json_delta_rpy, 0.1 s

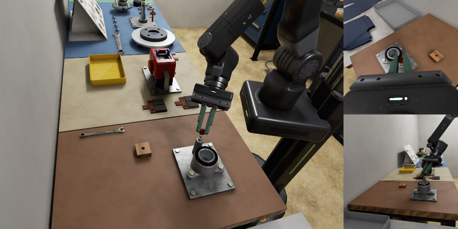R 381 305 119, 16 78 -60, 98 -19 1, 12. Camera 478 750 580, -1 -73 -69, -99 -9 10

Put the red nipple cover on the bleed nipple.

{"arm": {"position": {"x": 0.4, "y": 0.4, "z": -1.9}, "grip": 0.00}}
